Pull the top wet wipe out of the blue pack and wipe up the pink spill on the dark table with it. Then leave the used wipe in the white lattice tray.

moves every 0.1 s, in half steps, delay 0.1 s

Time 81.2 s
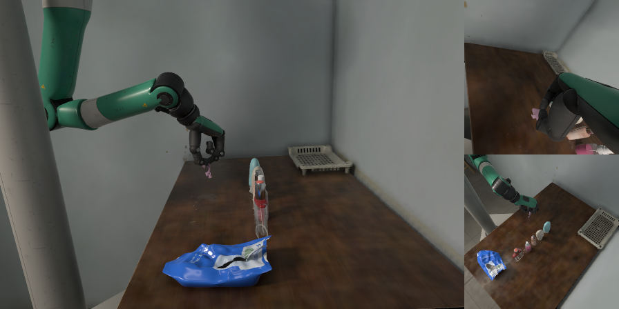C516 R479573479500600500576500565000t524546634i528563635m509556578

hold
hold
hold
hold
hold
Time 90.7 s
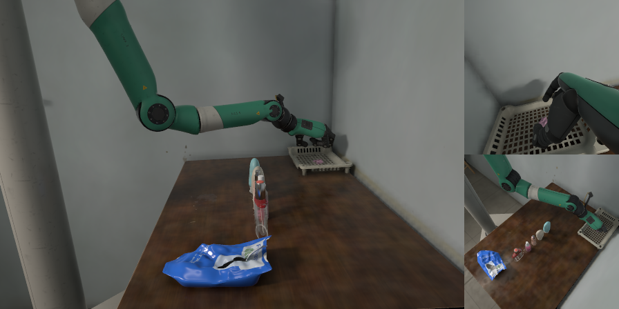C516 R574575541529573562592497461042t521515648i522602651m509554593

R458434476t501499503i499503502
R453436473t500501500
R446438470t499498500i500502500
R446438470t499498500
R449442471
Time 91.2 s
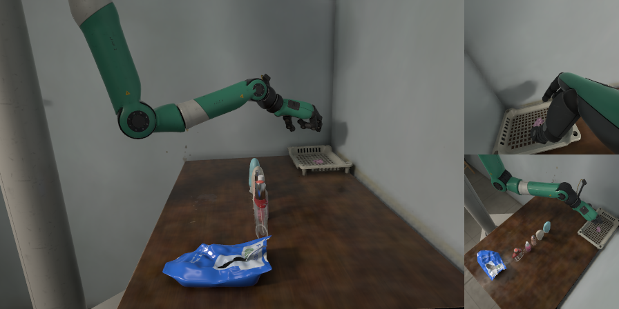C516 R560555532529573562592497461048t522511653i521605655m509554593

R454448474
R463458480
R475472486
R487486492
hold
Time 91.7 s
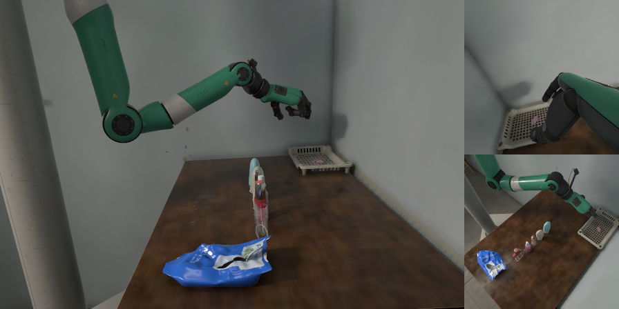C516 R551546528529573562592497461048t521511653i522605655m509554593

hold
hold
hold
hold
hold
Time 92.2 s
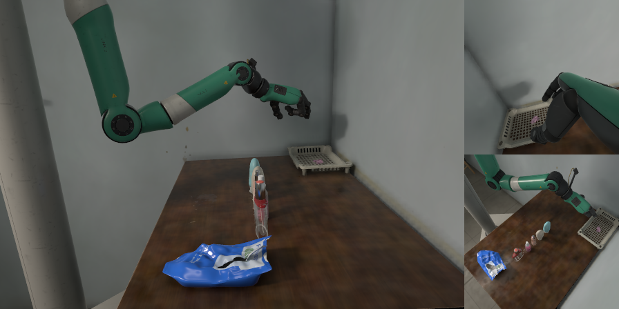C516 R551546528528573562592497461048t521511653i522605655m509554593

hold
hold
hold
hold
hold
